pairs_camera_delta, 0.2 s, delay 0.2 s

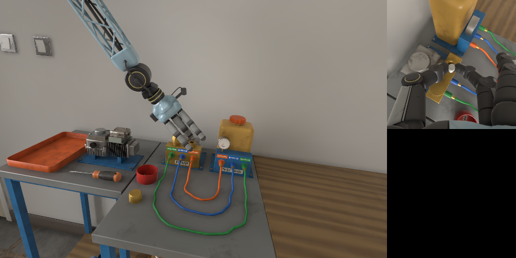R -23 13 811, 58 68 44, 29 33 -90, 8, tips 0 -17 175, 30 99 175, 0 15 177, -30 95 176. Camera 457, 8 -93 -35

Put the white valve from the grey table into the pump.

position x=+9 y=+2 z=+4 rotation rx=+0.0 ry=+0.0 rz=-0.1 grip=-8 thumb thumb_x=+0 thumb_y=+19 thumb_z=-9 index index_x=+0 index_y=+0 index_z=+0 middle middle_x=+0 middle_y=-29 middle_z=-14 ring ring_x=+0 ring_y=+0 ring_z=+0
